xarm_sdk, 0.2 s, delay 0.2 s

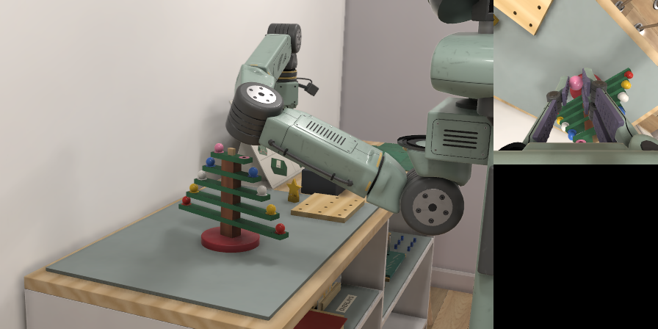R 630 -284 240, 0 -1 -100, -60 80 0, 19. Base. Camera 26 1264 585, 40 -89 -24, -91 -41 2
arm.set_servo_cartesian([630.0, -284.0, 240.2, -179.8, -0.4, -143.2])
arm.set_gripper_position(136)
base.move(0.0, 0.0, 0.0)

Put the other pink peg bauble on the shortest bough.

arm.set_servo_cartesian([658.7, -196.4, 272.1, -179.8, -0.2, -151.9])
arm.set_gripper_position(80)
base.move(0.0, -0.1, 0.0)
